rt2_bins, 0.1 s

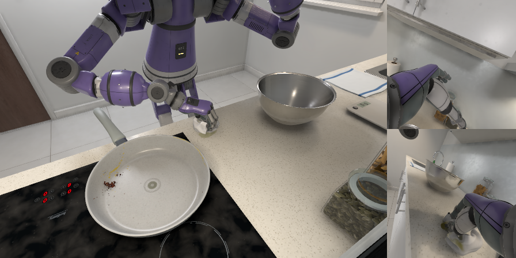R 378 -46 10, 14 36 -92, 62 69 37, 0, tips 13 45 122, 19 54 125, 4 50 123, -13 48 122. L 481 192 430, 65 -65 -39, -75 -61 -25, 96, tips 15 12 123, 21 -106 124, 4 -106 125, -13 -107 122. Camera 901 -370 486, -70 34 -63, 46 89 -3

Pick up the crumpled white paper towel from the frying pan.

0 130 122 128 128 128 128 255 128 128 128 128 128 128 128 128 128 128 128 128 128 128 128 128 128 128 0 128 128 128 128 128 128 128 128 128 128 128 128
